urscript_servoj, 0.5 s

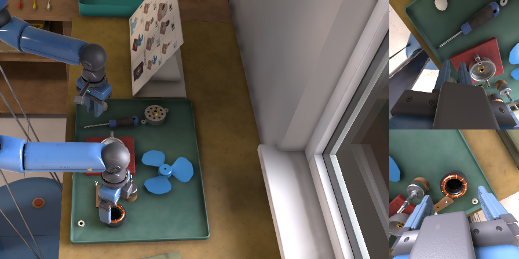R joints 2 -10 100 0 -91 25, 374 -223 91, 0 0 -100, -44 -90 0, 94. L joints -28 -14 112 0 -97 80, 318 91 132, 0 -1 -100, 79 -61 1, 19. Torso joints 828. Base. Camera 353 -1001 1399, 16 62 -77, 99 -10 13
servoj([0.0275, -0.1671, 1.7480, 0.0001, -1.5840, 0.4280]) # right
rq_move(1) # right
servoj([-0.4814, -0.2478, 1.9469, 0.0031, -1.6934, 1.3986]) # left
rq_move(203) # left
set_torso([0.828])
set_base([0.000, 0.000, 0.0000])

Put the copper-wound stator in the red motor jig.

servoj([0.0309, -0.1609, 1.7122, 0.0035, -1.5537, 0.4296]) # right
servoj([-0.0568, -0.2932, 2.0966, -0.0006, -1.8016, 0.2311]) # left
set_base([0.000, 0.000, 0.0001])
